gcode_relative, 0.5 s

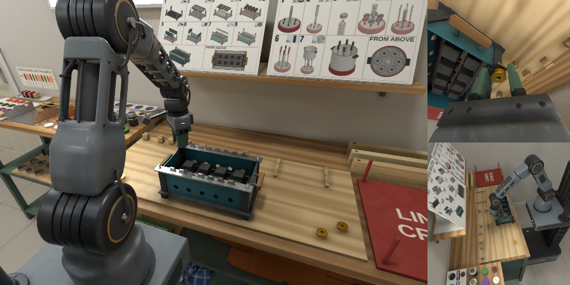R 484 72 150, 0 0 -100, 67 74 0, 34. Base. Camera -120 -298 560, 79 32 -52, 36 -93 -3

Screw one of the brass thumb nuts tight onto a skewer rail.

G91 G1 X0.1 Y0.0 Z-0.3 A-0.2 B0.0 C12.5 S15.5
